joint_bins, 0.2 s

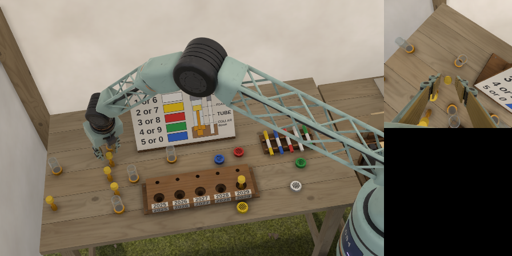R joints 29 64 70 -14 35 44, 924 -550 103, 12 -23 -97, -88 -47 0, 48. Torso joints 290. Base. Camera 656 580 1540, -4 -64 -77, -99 14 -6

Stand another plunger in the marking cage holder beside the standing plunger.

128 131 127 127 126 129 70 128 128 128 128
